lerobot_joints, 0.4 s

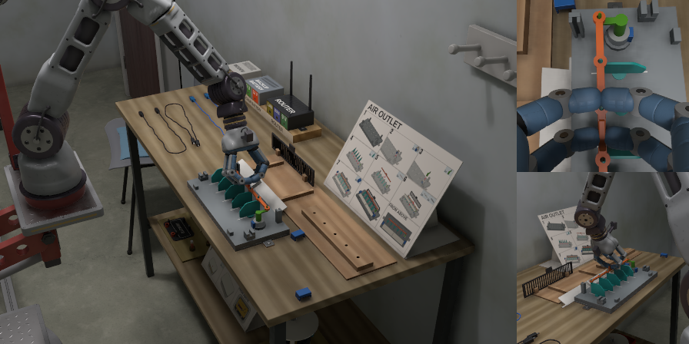R joints 21 27 117 -52 37 -158, 756 -295 79, -1 -51 -86, -100 0 1, 0, tips 19 -8 130, 18 6 130, -18 8 131, -18 -10 131. Torso joints 323. Base. Camera 175 -1574 980, 37 77 -52, 90 -44 -1
{"j1.pos": 20.6, "j2.pos": 26.6, "j3.pos": 117.3, "j4.pos": -52.0, "j5.pos": 37.1, "j6.pos": -157.6, "grip.pos": 0, "thumb_x.pos": 18.8, "thumb_y.pos": -7.5, "thumb_z.pos": 129.9, "index_x.pos": 18.4, "index_y.pos": 5.7, "index_z.pos": 129.9, "middle_x.pos": -18.4, "middle_y.pos": 7.9, "middle_z.pos": 131.0, "ring_x.pos": -18.4, "ring_y.pos": -9.9, "ring_z.pos": 130.8, "t1.pos": 322.7, "forward.pos": 0.0, "left.pos": 0.0, "turn_left.pos": 0.0}

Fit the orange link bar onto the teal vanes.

{"j1.pos": 20.6, "j2.pos": 26.5, "j3.pos": 117.3, "j4.pos": -51.9, "j5.pos": 37.1, "j6.pos": -157.8, "grip.pos": 13, "thumb_x.pos": 18.8, "thumb_y.pos": -15.9, "thumb_z.pos": 132.0, "index_x.pos": 18.4, "index_y.pos": 15.9, "index_z.pos": 130.9, "middle_x.pos": -18.4, "middle_y.pos": 17.3, "middle_z.pos": 131.0, "ring_x.pos": -18.4, "ring_y.pos": -16.0, "ring_z.pos": 130.9, "t1.pos": 322.7, "forward.pos": 0.0, "left.pos": -0.1, "turn_left.pos": 0.0}
